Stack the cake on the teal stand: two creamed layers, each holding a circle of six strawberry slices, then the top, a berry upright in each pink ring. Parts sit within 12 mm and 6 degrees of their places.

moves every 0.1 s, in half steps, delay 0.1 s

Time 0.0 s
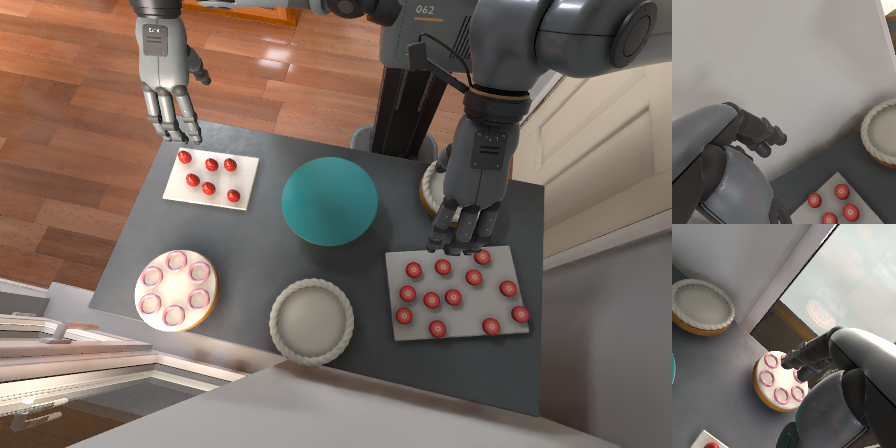C571 R444619342500600499490499401096t517487622i529606624m506607625r482607621e438632432 L537609293500600500511500599096t517513622i529394623m506393625r482393621e624582345

hold
R500494500 L500496500
R500484500e500484500 L500484500e500484500
R500468500e500468502 L500468500e500466500
R502454502e500456500 L500454502e500456500
R502446502e499450496 L502446502e498454502
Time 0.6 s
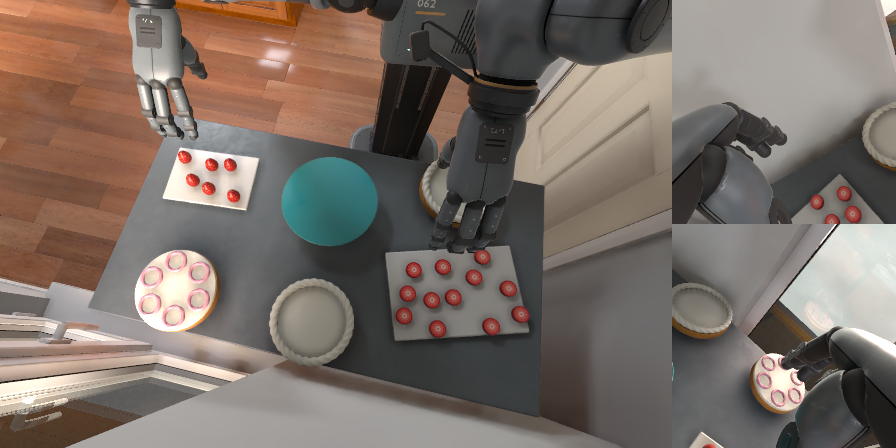C571 R444612342500600499490499401096t517487622i529606624m506607625r482607621e438626432 L537602293500600500511500599096t517513622i529394623m506393625r482393621e623575345

R500452500e500454498 L502452500e498458502
R500460500e500460500 L500460500e500462500
R500462500e500462500 L500462500e500460500
R500462500e500462500 L500462500e500460500
R500460500e500462500 L500460500e500462500
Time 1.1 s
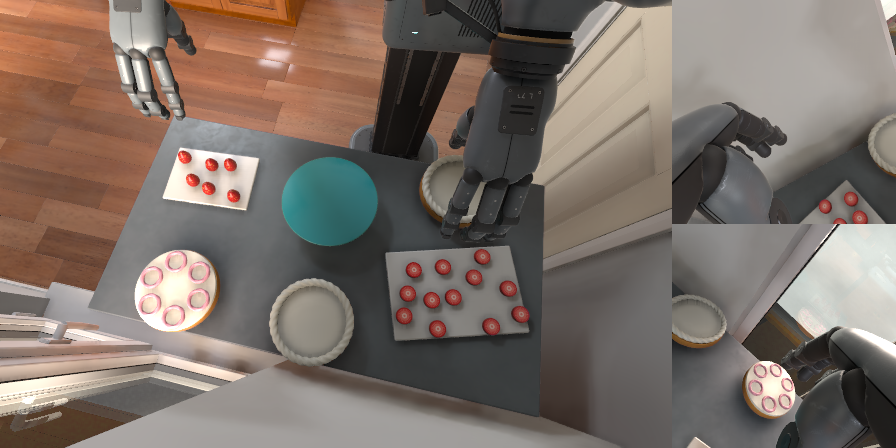C571 R444600342500600499490499401096t517487622i529606624m506607625r482607621e438614432 L537590293500600500511500599096t517513622i529394623m506393625r482393621e623564346

R500462500e500462500 L500462502e500462498
R500466500e500464502 L500466500e502462498
R500476500e501472504 L502478500e504468497
L502490500e504484499
L500498500
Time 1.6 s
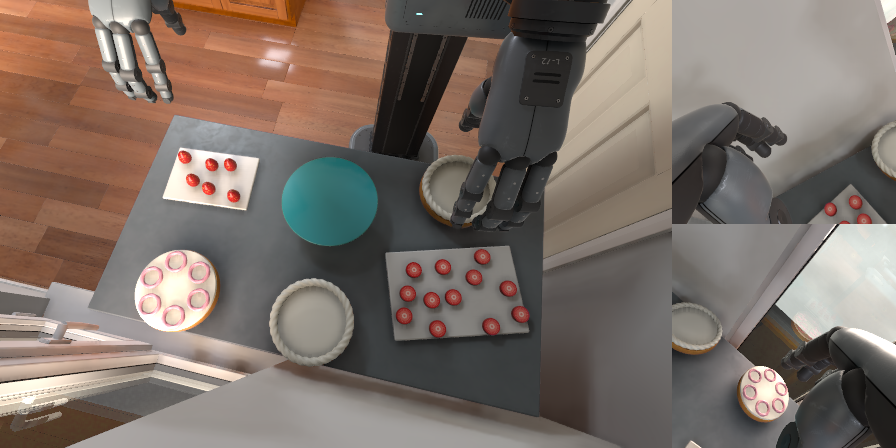C571 R444593342500600499490499401096t517487622i529606624m506607625r482607621e438606432 L538583293500600500511500599096t517513622i529394623m506393625r482393621e624556345

hold
hold
hold
B499500499
B491500491
